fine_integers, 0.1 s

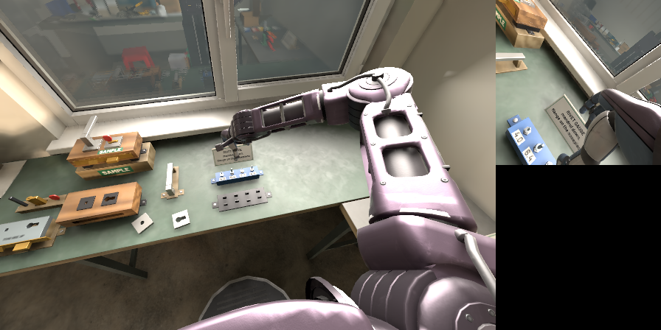R 559 -65 904, 0 0 -100, 97 26 0, 45, tips 12 0 102, 13 78 102, 5 36 63, -8 34 56, -17 33 50. Base. Head -14 52. Camera 125 -20 1372, 60 -15 -79, -24 -97 0
55921,-6512,90403,-19079,-24919,-10,4515,1213,-38,10159,1251,7827,10197,509,3648,6282,-803,3386,5593,-1744,3331,4958,0,0,0,-2449,9023

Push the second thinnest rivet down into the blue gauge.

done
